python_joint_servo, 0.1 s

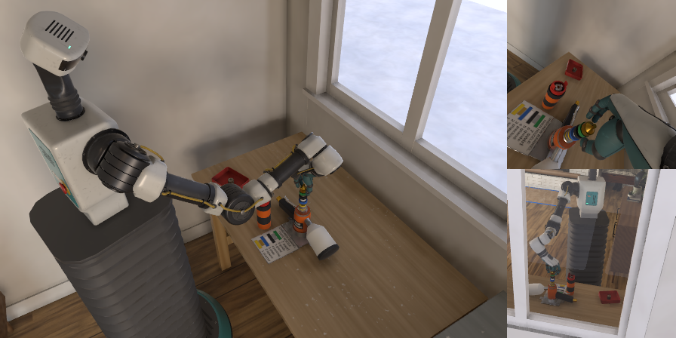R joints 40 19 67 51 -98 -72, 553 -286 238, 0 -1 -100, 30 95 -1, 36, tips 15 21 124, 23 72 126, 6 73 125, -10 40 66, -21 39 59. Torso joints 454. Base. Camera -222 -911 1213, 49 56 -66, 72 -69 -5
arm.servo_j([0.701, 0.325, 1.164, 0.893, -1.716, -1.254])
arm.gripper.move(0.036)
arm.move_thumb(0.015, 0.021, 0.124)
arm.move_index(0.023, 0.072, 0.126)
arm.move_middle(0.006, 0.073, 0.125)
arm.move_ring(-0.010, 0.040, 0.066)
arm.move_little(-0.021, 0.039, 0.059)
torso.move(0.454)
base.move(0.000, 0.000, 0.000)

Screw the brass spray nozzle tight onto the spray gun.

arm.servo_j([0.874, 0.286, 0.870, 0.838, -1.844, -1.621])
arm.move_ring(-0.010, 0.041, 0.066)
